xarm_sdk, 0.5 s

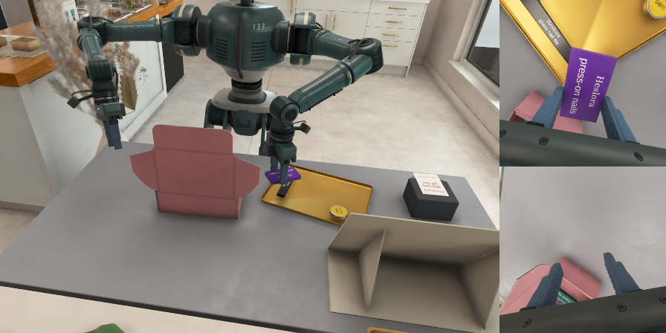R 529 -300 183, 29 17 -94, -66 -67 -33, 60. L 496 187 120, 0 0 -100, 88 48 0, 54. Base. Camera 1355 222 720, -82 -12 -56, -16 99 3
right.set_servo_cartesian([528.9, -300.1, 182.6, -160.8, -4.6, -46.2])
right.set_gripper_position(461)
left.set_servo_cartesian([495.6, 187.4, 119.7, -180.0, -0.2, 118.8])
left.set_gripper_position(417)
base.move(0.0, 0.0, 0.0)

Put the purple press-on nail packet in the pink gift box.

right.set_servo_cartesian([528.9, -300.0, 183.1, -160.7, -4.6, -46.2])
left.set_servo_cartesian([502.9, 64.8, 121.6, -179.8, 0.0, 107.5])
left.set_gripper_position(402)
base.move(0.0, -0.1, 0.0)
